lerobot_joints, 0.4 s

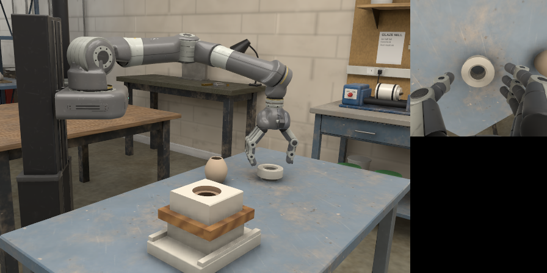R joints -40 85 -79 93 57 94 105, 651 -55 77, 0 0 -100, -100 8 0, 107, tips 0 -67 176, 30 64 178, 0 64 178, -30 64 178. Torso joints 895. Base. Camera 242 -1331 459, 14 96 -23, 99 -13 3
{"j1.pos": -40.5, "j2.pos": 84.7, "j3.pos": -78.7, "j4.pos": 92.5, "j5.pos": 56.8, "j6.pos": 93.9, "j7.pos": 105.2, "grip.pos": 70, "thumb_x.pos": 0.0, "thumb_y.pos": -66.5, "thumb_z.pos": 175.8, "index_x.pos": 30.3, "index_y.pos": 64.0, "index_z.pos": 178.1, "middle_x.pos": 0.0, "middle_y.pos": 63.7, "middle_z.pos": 178.2, "ring_x.pos": -30.3, "ring_y.pos": 64.0, "ring_z.pos": 178.1, "t1.pos": 894.9, "forward.pos": 0.0, "left.pos": 0.0, "turn_left.pos": 0.0}

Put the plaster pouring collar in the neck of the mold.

{"j1.pos": -40.2, "j2.pos": 87.5, "j3.pos": -76.7, "j4.pos": 91.8, "j5.pos": 60.6, "j6.pos": 91.4, "j7.pos": 106.1, "grip.pos": 54, "thumb_x.pos": 0.0, "thumb_y.pos": -53.5, "thumb_z.pos": 175.9, "index_x.pos": 30.3, "index_y.pos": 52.0, "index_z.pos": 178.1, "middle_x.pos": 0.0, "middle_y.pos": 51.7, "middle_z.pos": 178.2, "ring_x.pos": -30.3, "ring_y.pos": 52.0, "ring_z.pos": 178.1, "t1.pos": 894.9, "forward.pos": 0.1, "left.pos": 0.0, "turn_left.pos": 0.0}
